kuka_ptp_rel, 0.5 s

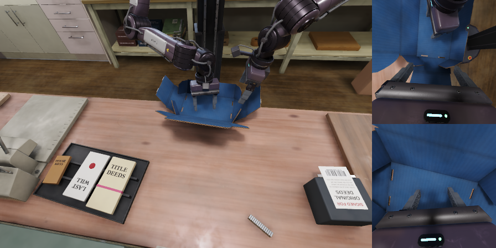R joints 13 23 -44 98 -63 -71 105, 391 -67 817, 22 1 -98, 6 -100 0, 69. L joints 66 37 -86 101 -73 -11 46, 408 72 918, -7 -22 -97, -97 24 1, 105. Torso joints 831. Base. Camera 908 -124 1390, -60 -4 -80, 3 100 -7

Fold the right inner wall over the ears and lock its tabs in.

R: PTP_REL {A1 -0.05, A2 -0.02, A3 -0.01, A4 0.10, A5 -0.05, A6 -0.11, A7 0.08}
R: GRIP(69.2)
L: PTP_REL {A1 6.72, A2 -8.06, A3 -10.41, A4 -11.53, A5 0.41, A6 6.93, A7 -0.70}
L: GRIP(110.0)
